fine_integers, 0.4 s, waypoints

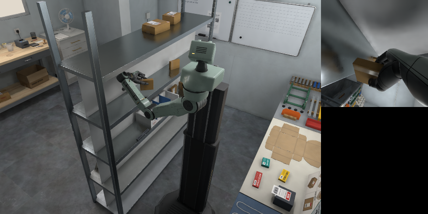R -203 -580 490, -63 60 -50, -69 -72 0, 24, tips 19 34 148, 31 77 150, 8 77 150, -14 52 67. Base. Camera 1092 477 1440, -66 -47 -58, -58 82 1
-20263,-57966,49018,-22637,9121,13069,2384,1934,3410,14821,3052,7705,14974,842,7703,14970,-1354,5183,6696,0,0,0

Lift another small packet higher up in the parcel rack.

-20258,-61318,46149,-22814,9032,13034,885,2059,4983,14385,2954,6951,14774,747,6837,14664,-1352,5187,6687,3,0,4
